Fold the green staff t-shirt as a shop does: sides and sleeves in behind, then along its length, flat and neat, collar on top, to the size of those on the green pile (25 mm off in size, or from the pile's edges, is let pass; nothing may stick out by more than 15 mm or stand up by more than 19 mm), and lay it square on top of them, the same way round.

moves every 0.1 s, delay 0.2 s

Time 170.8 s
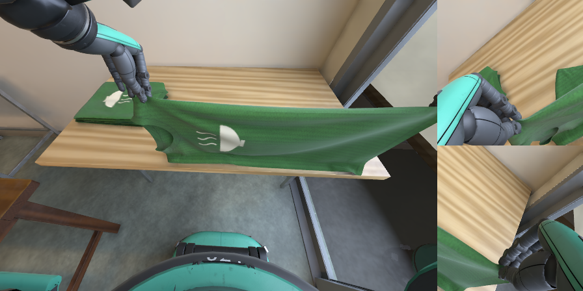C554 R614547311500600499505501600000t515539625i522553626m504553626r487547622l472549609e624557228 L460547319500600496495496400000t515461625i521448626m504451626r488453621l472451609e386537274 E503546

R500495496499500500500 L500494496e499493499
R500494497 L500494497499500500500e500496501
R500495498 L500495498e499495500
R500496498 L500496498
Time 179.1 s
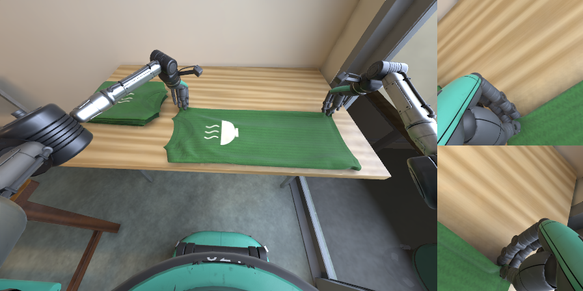C554 R617607373499598482504518598003t515540623i523558626m504559625r487560622l471562610e602560275 L463608382499597476495476403003t515461623i521443626m504442625r486440622l471438610e419554296 E503546

Rt500491500i499506499m500507500r501506500l501505499 Lt500508500i500493499m500494499r501495500l501495499
Rt500498500i500501500m500502501 Lt500501500i500499500
Lm500501500
Rt500502500
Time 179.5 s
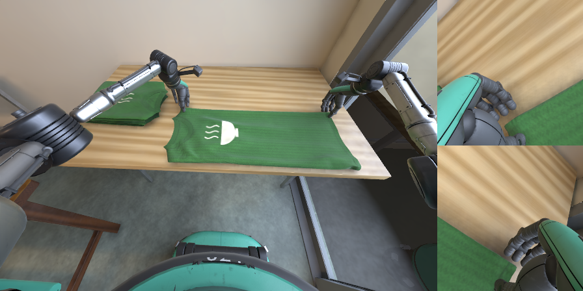C554 R617607373499598482504518598033t515522624i521571625m504570625r488570622l472572609e602560275 L463608382499597476496476403034t515477624i521429625m504429625r487430622l473428609e419554296 E503546

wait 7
R500498500 L500498500
R500496501 L500496501
R500494502 L500493501
R500493502 L499493501
